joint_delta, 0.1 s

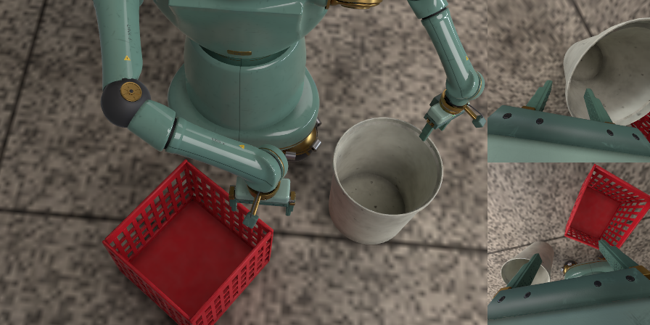R joints 113 -6 -111 76 -112 82 -120, 549 84 582, 0 0 -100, 0 -100 0, 110. L joints -22 29 32 83 82 -67 13, 187 542 354, 11 -12 -99, 62 -76 17, 62. Torso joints 51. Camera 1071 88 1889, -43 -4 -90, -9 100 0

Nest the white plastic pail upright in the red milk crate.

L560491466424474532458500
